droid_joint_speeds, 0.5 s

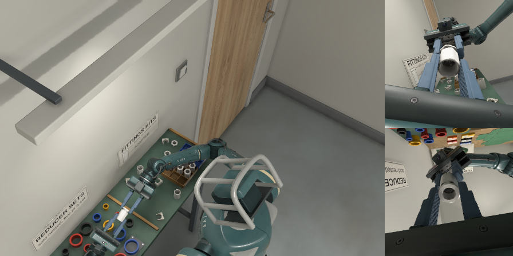R joints 59 27 -66 99 -78 41 -47, 443 101 215, 0 94 -35, -99 -4 -10, 30. L joints 26 45 -38 85 -16 73 45, 443 149 200, -2 -94 33, -85 -16 -50, 29. Torso joints 477. Base. Camera -111 683 1764, 29 -55 -78, -83 -55 8

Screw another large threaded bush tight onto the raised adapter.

[0.19, 0.06, -0.24, -0.01, 0.22, -0.17, 1.90, 0.77, -0.20, -0.25, 0.46, 0.00, -0.39, 0.11, -1.70, 0.78, -0.001, 0.000, 0.000, 0.000]
